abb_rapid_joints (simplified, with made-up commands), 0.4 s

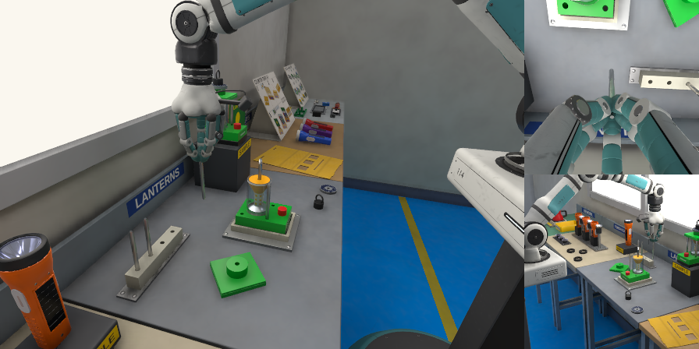R joints 1 42 72 0 65 -36, 714 -9 194, 0 1 -100, 82 57 0, 3, tips 0 -9 147, 9 -3 149, 6 8 147, -5 8 150, -9 -3 147. Torso joints 657. Camera 492 548 428, 13 -89 -43, -98 -17 5
MoveAbsJ [1.0,42.5,71.9,0.5,65.5,-35.6], v10, fine, tool0;
g_MoveTo 3.3;
Set_thumb [0.0,-8.8,147.5];
Set_index [9.0,-2.8,148.9];
Set_middle [6.2,8.2,147.3];
Set_ring [-5.3,8.2,150.0];
Set_little [-9.2,-2.7,147.2];
Set_torso [656.9];

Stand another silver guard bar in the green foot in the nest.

MoveAbsJ [6.4,34.4,84.5,0.6,61.0,-55.8], v200, fine, tool0;
g_MoveTo 0.0;
Set_thumb [1.0,-1.8,143.5];
Set_index [-4.2,1.2,140.8];
Set_middle [2.1,0.0,142.1];
Set_ring [2.8,-2.9,142.9];
Set_little [-2.2,0.3,143.2];
